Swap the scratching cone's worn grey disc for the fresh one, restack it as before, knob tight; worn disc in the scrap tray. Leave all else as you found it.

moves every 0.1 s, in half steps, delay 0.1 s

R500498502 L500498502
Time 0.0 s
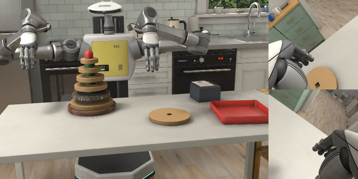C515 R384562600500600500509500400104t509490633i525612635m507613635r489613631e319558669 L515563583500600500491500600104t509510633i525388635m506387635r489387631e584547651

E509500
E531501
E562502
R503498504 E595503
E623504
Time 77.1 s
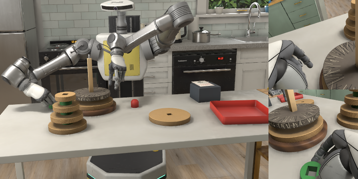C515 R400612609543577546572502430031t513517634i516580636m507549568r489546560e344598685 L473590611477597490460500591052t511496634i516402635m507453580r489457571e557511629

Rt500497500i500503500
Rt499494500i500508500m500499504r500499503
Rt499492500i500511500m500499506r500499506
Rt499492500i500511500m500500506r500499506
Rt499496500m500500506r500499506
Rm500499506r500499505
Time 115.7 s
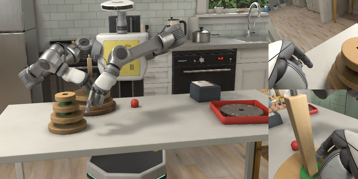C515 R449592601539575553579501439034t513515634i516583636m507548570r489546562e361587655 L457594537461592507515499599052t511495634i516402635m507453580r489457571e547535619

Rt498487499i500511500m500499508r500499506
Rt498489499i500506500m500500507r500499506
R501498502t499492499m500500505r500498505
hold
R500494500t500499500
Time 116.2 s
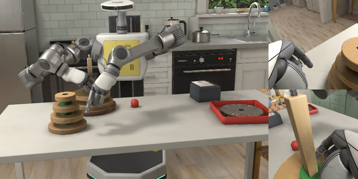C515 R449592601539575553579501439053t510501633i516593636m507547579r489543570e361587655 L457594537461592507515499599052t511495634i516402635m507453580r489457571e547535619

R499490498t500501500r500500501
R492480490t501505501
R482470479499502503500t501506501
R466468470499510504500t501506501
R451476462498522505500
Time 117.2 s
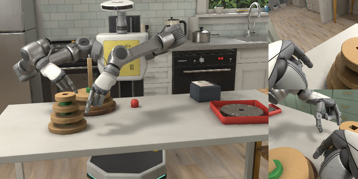C515 R424588582548582530545506411046t512508634i516593636m507547580r489543571e351579662 L457594537461592507515499599052t511495634i516402635m507453580r489457571e547535619

R439512437495552515500
R453512426493552515500
R462512418493554515500
R468512416492554513500
R473512416492550513500
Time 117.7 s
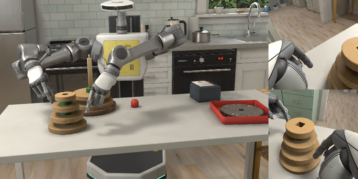C515 R410591560546589503498504400046t512508634i516593636m507547580r489543571e352577660 L457594537461592507515499599052t511495634i516402635m507453580r489457571e547535619

R478510431494542513500
R486506450495532510500
R495502474496518506500
hold
R503498501
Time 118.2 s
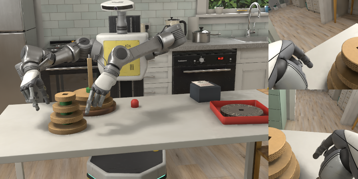C515 R406593548539592490474500403046t512508634i516593636m507547580r489543571e358577655 L457594537461592507515499599052t511495634i516402635m507453580r489457571e547535619

hold
R504500501 L501500504t500498500i500502500
R506510500e503500497 L499510504
R511522500 L495522504t500495500i500505500m500500498r500500498
R513534500 L489534504t500498500i500501500m500500501r500499500
R516546498 L487544505t500497500i500502500m500500501r500499500
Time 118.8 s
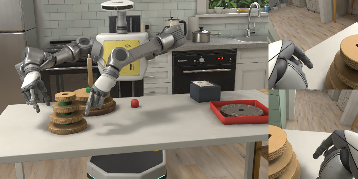C515 R407597548539592490475500403046t512508634i516593636m507547580r489543571e358579655 L456597537461592507515499599047t512492634i516406635m507453579r489457571e546537618

R520550497 L486548507t500500501r500500501
R521550499 L486550507t500500501
R518542498500500500500 L485544505t500501500e477532495
R518536498 L486536507e478524497
R519522500 L486520507
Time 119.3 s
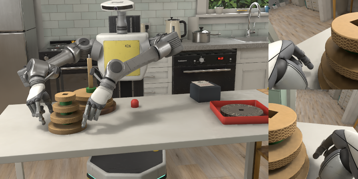C515 R412610547539592490475500403046t512508634i516593636m507547580r489543571e361587655 L451610538461592507515499599046t512492634i516407635m507453580r489456571e542545617

R521508499 L486508507
R516498498 L487500507
R513498500 L491498505
R511498500t500501500i501498500r500500499 L493498505t500499500i501500500
Rt500502500i501497500m500500497r500500497
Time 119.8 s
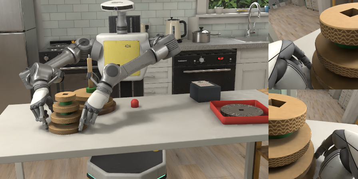C515 R414612546538592490474500403047t511507634i515594636m507547580r489543571e363588654 L448612539461592507515499599048t511493634i515406635m507453580r489456571e540546617

Lt500498500
Rm500500496r500500497
Rm500500497r500501497 Lt501497500
R509490501 L495490504i502501500
R511482502 L496482506i502501501
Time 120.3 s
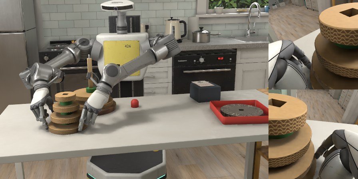C515 R414612546538592490474500403047t511507634i515593635m507547575r489544567e363587654 L448612539461592507515499599048t511493634i515406635m507453580r489456571e540546617

R518464504 L505464507
R529446505500498500500 L515446512501498502500
R543430508500494500500 L529430517501496502500e530458506
R556420510500492500500 L543420521501494502500t500495500i501504500m500500498r500500498e542446511
R567418510499492498500 L555416523501492502500t500495500m500500497r500500497e550444514
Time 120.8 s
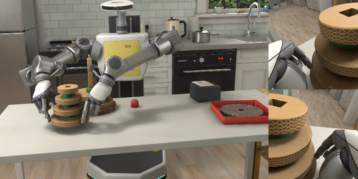C515 R420601547538592491477501403047t511507634i515594635m507547574r489544566e365581650 L454601540461592506513499599047t512493634i516405636m507453580r489456571e549536619

R572416511499492498500 L559416524500492500500t500495500m500500496r500500497e556448521
R573418515500492500500 L558418526500492500500t500495500m500500497r500500497e553450524
R570418518500490500500 L557416531501492502500e552448526
R563418529499490498500 L548418540501492502500t500495500m500500498r500499498
R553418541499492498500 L540418552502492499500
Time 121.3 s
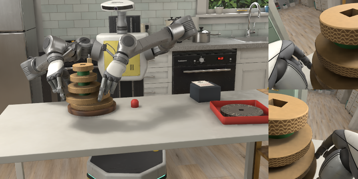C515 R436580550539592494484500401047t511507634i515594635m507547574r489544566e371570643 L470580546460592502505500600047t512493634i516406635m507453576r489456567e565521626

R542420553500492500500 L527420565502492499500
R534420560500490500500 L520418574500492500500
R530422566502490499500e494458500 L515420578500492500500e529448539
R528422568501490497500e494456502 L513422580503492501500e525446542
R527422569501490497500 L513422580503492501500e524450543
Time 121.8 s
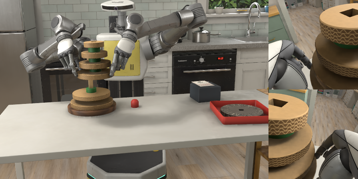C515 R444559564539592497491500400047t511507634i514594635m507547574r489544566e369559643 L478560563460592499498500600047t511493634i515406635m507453574r489455566e577508637

R527424569500490500500 L512422581502492499500e521454541
R520430569500492500500 L507428580502492499500e515458537
R512440570502492499500 L496438580500492500500e508460533
R491462571502490499500 L477458580500492500500e492464524
R472480569502490499500 L458480580502492499500e472468512
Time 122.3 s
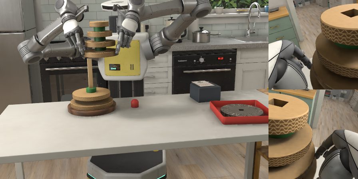C515 R447542582539592500499500400047t511507634i514594635m507547574r489544566e365551646 L481542583460592496490500600047t511493634i515406635m507453574r489455566e581497648

R454500567502490499500 L439500579502492499500e455472499
R444512564502492499500 L430512573500492500500e444474492
R452520555499494498500 L439518562500494500500
R466522542500494500500 L453522548501496502500
R486524526 L472524529
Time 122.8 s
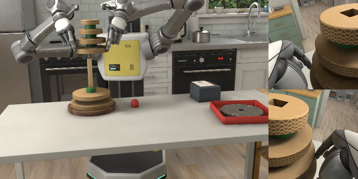C515 R433545597540592502505500400047t511507634i514594635m507547574r489544566e352555659 L467544601461592494484500599047t512493634i515406635m507453574r489455566e571491647

R500524513502498499500 L488524513
R506520506 L496520506
R508516504 L495514504
L495506504500498500500
hold
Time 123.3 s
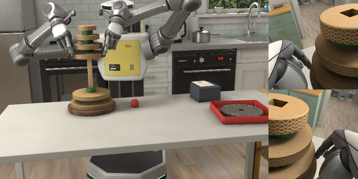C515 R431550599540592503507501400047t511507634i514594635m507547574r489544566e349558661 L465550603461592494483499599047t512493633i515406635m507453574r489455566e569492645

R508498506
hold
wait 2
R508500506 L497498503
R508502506498500501500 L497502503
R508504506 L497504503499500503500
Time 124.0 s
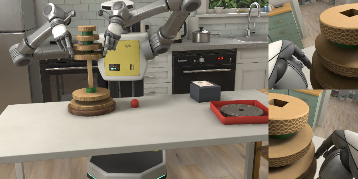C515 R431550599539592503507501400047t511507634i514594635m507547574r489544566e349558661 L465550603461592494483499599047t512493633i515406635m507453574r489455566e569492645

R508506506 L497508503
R508508506 L497508503
R508508506 L497508503
R508506504 L495506504
R508504504
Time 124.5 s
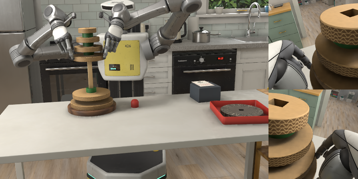C515 R431553600539592503507500400047t511507634i514594635m507547574r489544566e349560662 L465553604460592494483500599047t512493633i515406635m507453574r489455566e569494644

hold
L497498503
hold
hold
R508506506 L497506503
R508516506 L497516503
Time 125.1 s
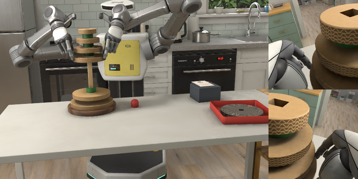C515 R431554600539592503507500400047t511507634i514594635m507547574r489544566e349560662 L465554604460592493483500599047t512493633i515406635m507453574r489455566e569494644

R508530504 L495532504499500503500e493514486
R508544504501500502500 L495546504e491520480
R508558506 L497556503e491530474
R510566505 L497564503e489536468
R508570504 L497568503e486540467
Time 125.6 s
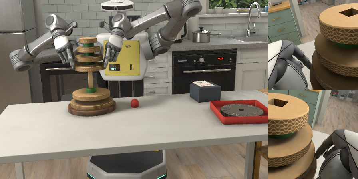C515 R431567600538592503507500400047t511507634i514594635m507547574r489544566e347568665 L465567604460591493483500599047t512492633i515405635m507453574r489455566e568500639

R508568504 L495568504
R508564504 L497564503
R508558506 L497556503
R508546506 L497546503
R508534504 L497534503
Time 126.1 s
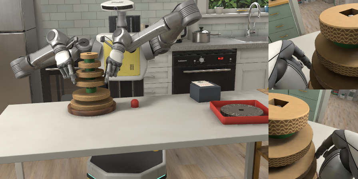C515 R431583600538592503507500400047t511507634i514594635m507547574r489544566e346578669 L465583604460591493483500599047t512492634i515405635m507453574r489455566e566510632

R508522504 L497520503e490514491
R508510506 L497510503
R508502506
hold
R508500504
hold
Rm500500499r500500499 Lt500496500m500500499
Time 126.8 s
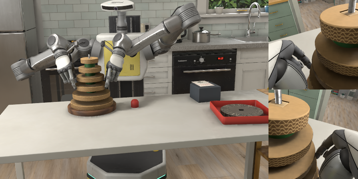C515 R431586600538592503507500400047t511507634i514594635m507547574r489544566e346581670 L465587604460591493483500599047t512492633i515405635m507453574r489455566e566512631

R503500503t500501500i502498501m500500501r500500501 L501498504t500498500i501503500m500500501r500500501
R497498503t500499500i502501501m500500504r500499504 L506498504t499501500i501500500m500500504r500501503
R492492501499498498500t499497500i501503500m500500506r500499505 L514492504t499504500i501498500m500500506r500501505
R486486496r500499504 L522488503502500499500i501498500
R484482480502490495500r500500502 L535490503504506492500
R488484460505478490500 L547500502509512484500
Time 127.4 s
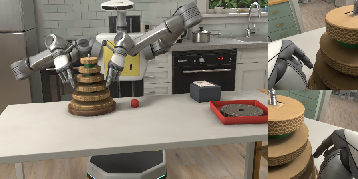C515 R429585599539592503509500400051t511505634i516597635m507547580r489543571e345579671 L469585604460592494484499599051t511495634i516403635m507453580r489456571e571511633

R489512440507464483500 L566522500514520474500e538482525
R492542431507456476500 L582544497518528466500e536488523
R494554441507460478500 L586556497520532461500
R497548461505470483500 L585556500521530463500
R498528482501484491500 L570546501517524469500
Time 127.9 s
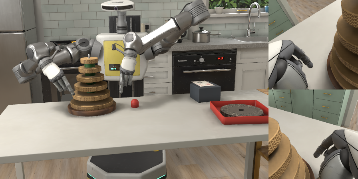C515 R427592584550583525541503409051t511505634i516597635m507547580r489543571e352586665 L489595605488598515505486599052t511496634i516403635m507453580r489456571e580509638

L552532503511518477500
R501498504 L529516503505510485500
hold
hold
hold
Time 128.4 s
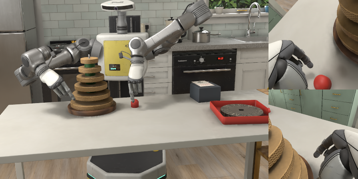C515 R427594583551582527545502411051t511505634i516597635m507547580r489543571e352587664 L499602605504597522513477597052t511496634i516403635m507453580r489456571e580509639

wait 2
Li500499500m500500501
Lt499504501i502495501m499499513
Lt499509501i505490501m498489534
Lt498512500i506489500m499459549
Lt499510499i507492499m501444540
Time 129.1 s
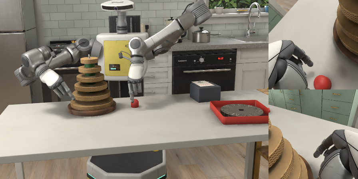C515 R427594583551582527545502411051t511505634i516597635m507547580r489543571e352587664 L499602605504597522513477597065t510503635i520394636m506448606r489456571e580509639

Li505495499m502453518
Lm502471503
hold
hold
L501502502t501495501i500504501m500507500
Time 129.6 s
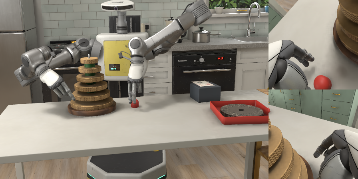C515 R427594583551582527545502411051t511505634i516597635m507547580r489543571e352587664 L499602605504597522513477597104t509510633i526387635m507389635r489456571e580509639

L501504502t501491501i500507501m500512500
L503506501t502489500i500510500m500512500
L503506501t502489500i500510500m500510500
L501508502t502490500i500510500m500509500
L501508502t502490500i500510500m500510500
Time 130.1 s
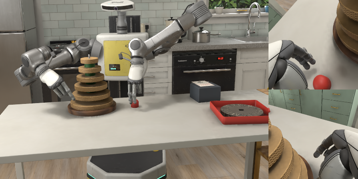C515 R427594583551582527545502411051t511505634i516597635m507547580r489543571e352587664 L499603605504597522513477597078t511496634i526400636m507404635r489456571e580510638

L501508502t502490500i500510500m500511500
L501508502t502490500i500510500m500506500e496502495
L501508502t501496500i500510500m500505500
L503506501t500497500i500504500m500504500
L503508501t500497500i500503500
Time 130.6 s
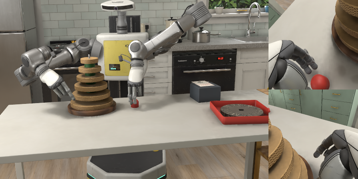C515 R427594583551582527545502411051t511505634i516597635m507547580r489543571e352587664 L499606605504597522513477597051t513483634i526416636m507416635r489456571e579511637

L503508501t500499500i500502500m500501500
L501508502t500492499i499506499m500504499r500500499
L501508502t500498500i500501500m500501500r500500501
L501510502i500499500m500499500
L503512501m500498500r500500501
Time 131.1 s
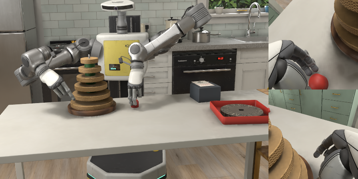C515 R427594583551582527545502411051t511505634i516597635m507547580r489543571e352587664 L499608605504597522513477597042t514478634i525420635m507420635r489456571e579513636

L503510501m500499500
L503508501t500501500
hold
L501500502
hold
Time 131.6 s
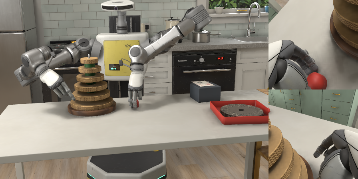C515 R427594583551582527545502411051t511505634i516597635m507547580r489543571e352587664 L499611605504597522513477597046t514480634i526418636m507418635r489456572e579514635

hold
R506506504 Lt500499500i500502500m500501500
R511514507 Lt501495500i500505500m500505500
R516522509 Li500505500
R519528512 Li500506500m500505500
R519528512 L501496502t501497500i500505500m500505500
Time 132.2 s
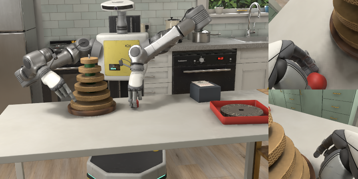C515 R429598584551582527545502411051t511505634i516597635m507547580r489543571e353590666 L499611605504597522513477597037t514476634i526423636m507423635r489456572e579515635

R514524510 L501494502t501497500m500505500
R506516506 L501484502t500494499i500503499m500502499r500500499
R501510504500498500500 L497470503500496500500t502480495i499509497m500507497r500500497
L489446506500486500500t503468489i498515495m499513494e484460514
L477426508500474500500t503471490m499513495r500500497e468444518
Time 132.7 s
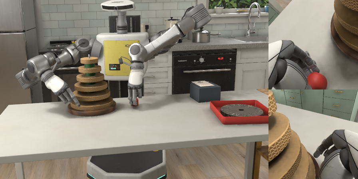C515 R431602585550582528546502411051t511505634i516597635m507547580r489543571e353591666 L498606605504597522510477597031t515473634i526427635m507426635r489456570e578510637

L464412513500462500500t502472491i498516496m499514495r500500497e449436518
Rt500499499 L454406514500452500500t502474492r500500497e436432518
L451402517500448500500t502476493i498515496m500513496r500500497e427432522
L451402517501448497500t501478494i498514496m500511496r500499497e426436526
R501508502 L451404517501448497500t501481495i498512497m500510497r500499497e425442529
